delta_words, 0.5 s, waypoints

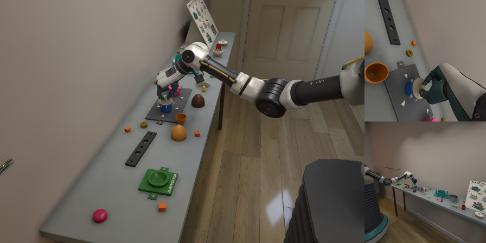R -67 534 997, -12 94 32, -96 -2 -28, 1, tips 15 36 124, 16 60 125, 7 45 62, -10 43 56, -22 42 50. Base. Camera 1403, 0 55 84, 100 0 0

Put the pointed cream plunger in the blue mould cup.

R right 0 open 9t500493500i500505500m500499503r500498503l500500502 B500500500
